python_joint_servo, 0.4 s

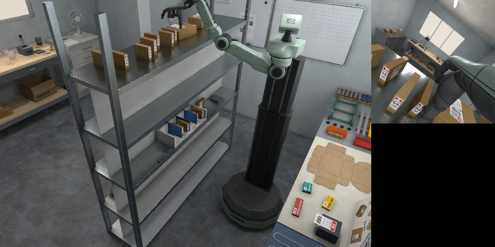R joints 75 104 47 -5 -98 5, 274 -742 914, 7 -26 -96, 11 -96 26, 98, tips 20 -19 145, 27 50 77, 5 146 146, -13 45 71. Torso joints 827. Base. Camera 1798 477 1440, -66 -47 -58, -59 81 1
arm.servo_j([1.317, 1.813, 0.814, -0.079, -1.718, 0.093])
arm.gripper.move(0.098)
arm.move_thumb(0.020, -0.019, 0.145)
arm.move_index(0.027, 0.050, 0.077)
arm.move_middle(0.005, 0.146, 0.146)
arm.move_ring(-0.013, 0.045, 0.071)
torso.move(0.827)
base.move(0.000, 0.000, 0.000)

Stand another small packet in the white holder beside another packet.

arm.servo_j([1.402, 1.792, 0.788, 0.150, -1.637, 0.183])
arm.move_index(0.027, 0.050, 0.078)
